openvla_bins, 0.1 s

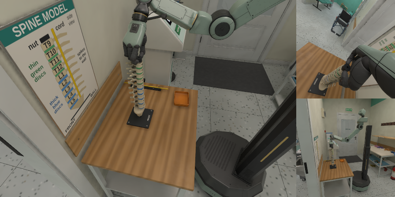R -45 -172 751, 0 70 71, -39 65 -65, 13, tips 22 33 129, 23 79 130, 8 52 87, -13 49 78. Base. Camera 825, -1 -71 -71

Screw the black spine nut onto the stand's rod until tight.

128 128 128 128 126 125 30 128 128 128 128 126 128 128 128 128 128 128 128 128 128 128
